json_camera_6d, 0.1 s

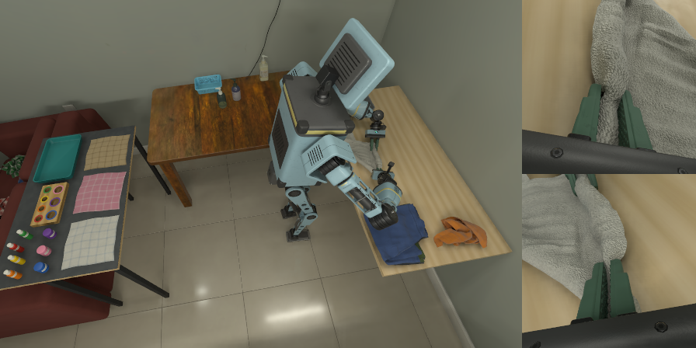R 702 -23 1629, 19 -34 92, 98 14 -15, 5. L 716 -157 1737, -5 99 9, -100 -5 7, 18. Base. Camera 2207, -4 -55 -83
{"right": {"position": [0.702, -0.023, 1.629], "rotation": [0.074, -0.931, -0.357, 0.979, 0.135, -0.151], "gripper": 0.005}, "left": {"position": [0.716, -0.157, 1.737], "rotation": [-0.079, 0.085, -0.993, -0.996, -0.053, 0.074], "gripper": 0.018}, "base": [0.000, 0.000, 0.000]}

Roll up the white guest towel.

{"right": {"position": [0.702, -0.024, 1.629], "rotation": [0.073, -0.931, -0.357, 0.980, 0.134, -0.150], "gripper": 0.004}, "left": {"position": [0.716, -0.156, 1.739], "rotation": [-0.083, 0.092, -0.992, -0.996, -0.050, 0.079], "gripper": 0.009}, "base": [0.000, 0.000, 0.000]}
